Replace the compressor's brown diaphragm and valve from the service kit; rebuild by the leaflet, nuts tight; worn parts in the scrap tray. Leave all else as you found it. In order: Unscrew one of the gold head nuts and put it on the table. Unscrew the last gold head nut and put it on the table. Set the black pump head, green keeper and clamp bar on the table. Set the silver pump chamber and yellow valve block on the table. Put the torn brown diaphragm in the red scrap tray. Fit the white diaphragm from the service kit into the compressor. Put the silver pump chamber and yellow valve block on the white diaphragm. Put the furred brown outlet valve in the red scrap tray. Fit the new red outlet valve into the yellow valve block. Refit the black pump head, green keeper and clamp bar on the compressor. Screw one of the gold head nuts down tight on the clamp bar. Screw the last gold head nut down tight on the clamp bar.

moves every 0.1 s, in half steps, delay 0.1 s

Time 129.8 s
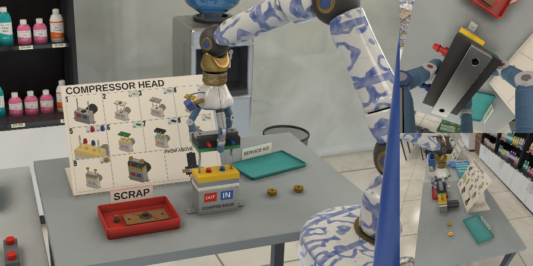C521 R509653636500600500471500596066t500453647i533520646m467520646e569558591

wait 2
Rt500516497i497489498m504489498
hold
R500500500
R500504500
R500508500
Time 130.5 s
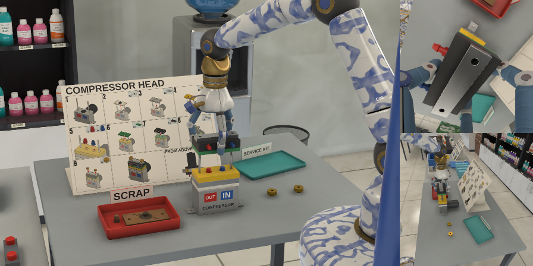C521 R509655636500600500471500596066t500453647i533519646m467519646e569558591

R501508498
R501506498
R500506500
R500506500
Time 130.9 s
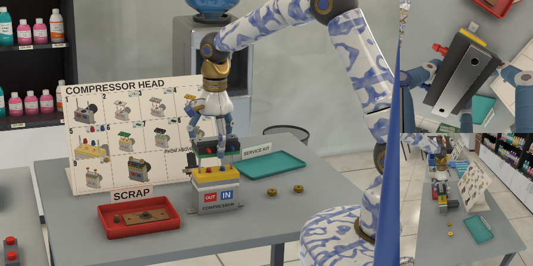C521 R509657636500600500471500596066t500453647i533519646m468519646e568559592

R502508501
R502508499
R500506500
R500506500
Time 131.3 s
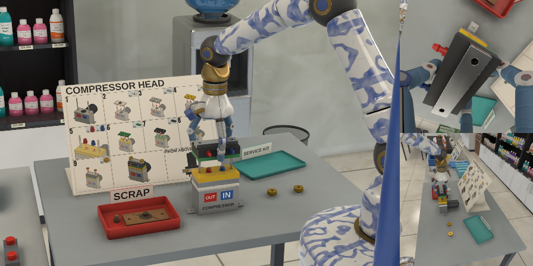C521 R509659636500600500471500596066t500453647i533519646m468519646e568559592

R500504500
hold
R500498500
hold
hold
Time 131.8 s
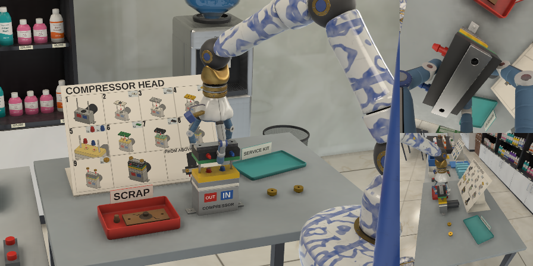C521 R509660636500600500471500596066t500453647i533519646m468519646e567560593

R500508500
R502520501
R502530501
R501534498
R501530498
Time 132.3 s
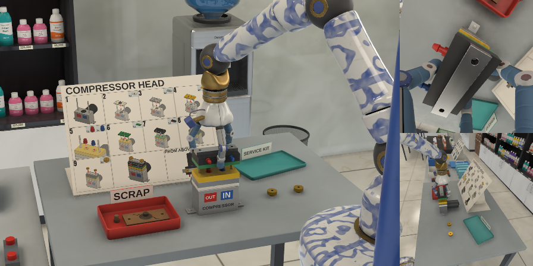C521 R509664636500600500471500596066t500453647i533519646m467519646e566561594

R500522500
R502508501
hold
hold
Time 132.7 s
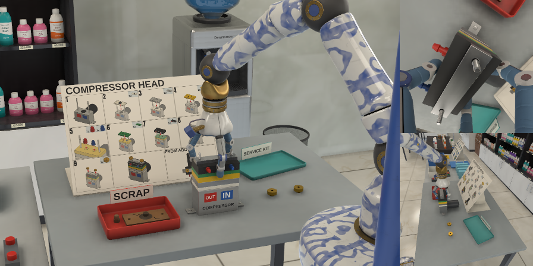C521 R509669636500600500471500596066t500453647i533519646m467519646e565562595

hold
R500500500t500508499i498495499m502495499
Rt500501500i499500500m501500500
Rt500499500i501500500m499500500
Rt500499500i502501500m498501500
Rt500498500i503501500m497500500
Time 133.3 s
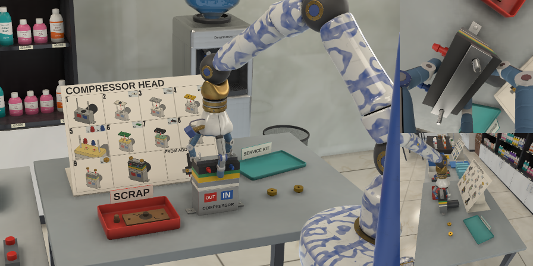C521 R509669636500600500471500596070t500450647i534521646m467521646e565563595

Rt500498500i503501500m497501500
Rt500495500i510504500m490505500
Rt500496500i508504500m488505500
Rt500499499m492503500
Rt500503499m497501500
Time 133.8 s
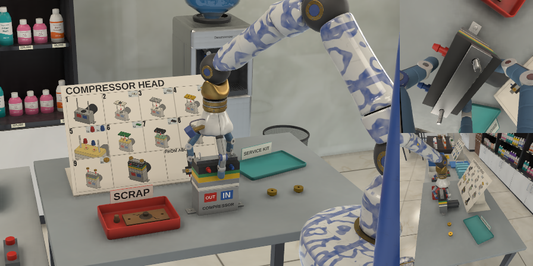C521 R509670636500600500471500596085t500446647i542524646m457525646e565562595

R500492500
R500478500t500503500m501500500
R500452500
R502424499
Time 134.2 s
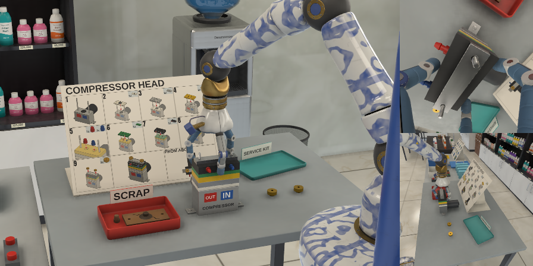C521 R509665636500600500471500596084t500450646i543525646m456525646e566561594

R502414499
R500424500
R510446503
R526472510
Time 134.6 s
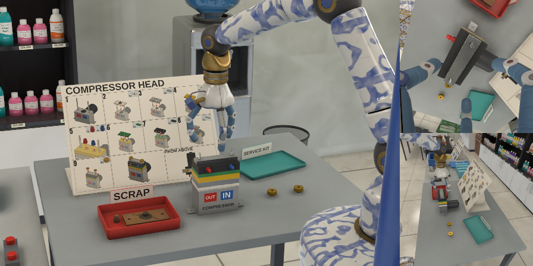C521 R510649636499600500470500596084t500450646i543525646m456525646e570557589

R552492520501498498500
R581500530499496498500
R601506539498496499500
R611520542500496500500
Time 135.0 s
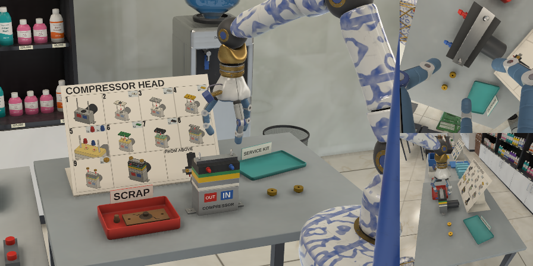C521 R522648641500600500469500595084t500450646i543525646m457525646e575554589

R615546543501494498500
R615572543501494498500e535506529
R614592545498496499500
R615600543500496500500
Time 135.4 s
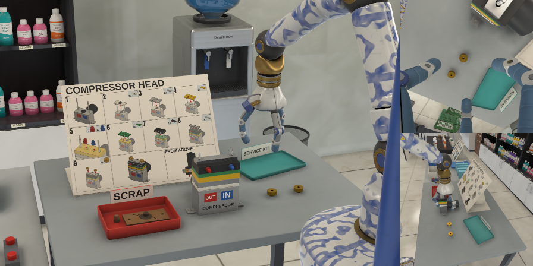C521 R546660650500600500465500594084t500450646i543525646m457525646e584553591

R602602537500496500500
R583600529501496498500
R554586520
R526560510
